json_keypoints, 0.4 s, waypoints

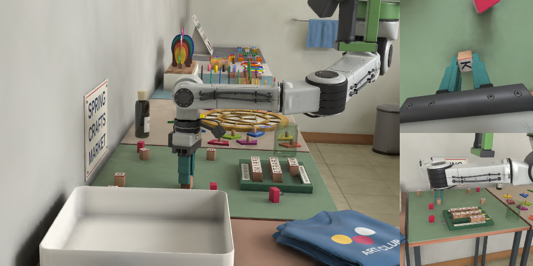R 832 278 29, 0 0 -100, 25 97 0, 24. Base. Camera 769 1767 508, 2 -97 -24, -100 -3 3
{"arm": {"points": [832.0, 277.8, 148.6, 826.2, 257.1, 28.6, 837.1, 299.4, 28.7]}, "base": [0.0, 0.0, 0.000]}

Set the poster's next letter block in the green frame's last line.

{"arm": {"points": [813.4, 272.1, 174.2, 811.6, 262.6, 54.2, 814.3, 282.4, 54.3]}, "base": [0.1, -0.1, 0.000]}
